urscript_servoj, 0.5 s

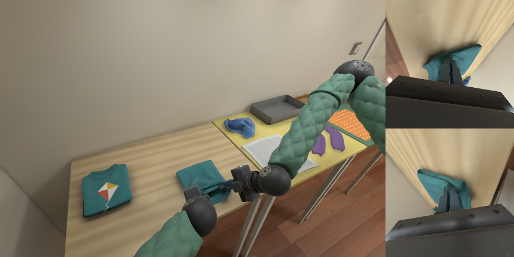R joints 121 33 -116 137 -124 72 33, 622 -26 878, 68 10 -73, -73 20 -65, 4. L joints 119 53 -117 135 -118 46 -15, 656 104 879, 54 -42 -73, 73 -19 66, 4. Torso joints 448. Base. Camera 384 352 1464, 61 -52 -60, -65 -76 1
servoj([2.1132, 0.5743, -2.0267, 2.3977, -2.1652, 1.2488, 0.5717]) # right
rq_move(246) # right
servoj([2.0702, 0.9256, -2.0442, 2.3540, -2.0562, 0.7985, -0.2594]) # left
rq_move(245) # left
set_torso([0.448])
set_base([0.000, 0.000, 0.0000])

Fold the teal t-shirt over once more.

servoj([2.1123, 0.5780, -2.0282, 2.3993, -2.1679, 1.2486, 0.5698]) # right
rq_move(248) # right
servoj([2.0684, 0.9241, -2.0437, 2.3536, -2.0591, 0.7991, -0.2566]) # left
rq_move(247) # left
set_base([0.000, 0.000, 0.0002])
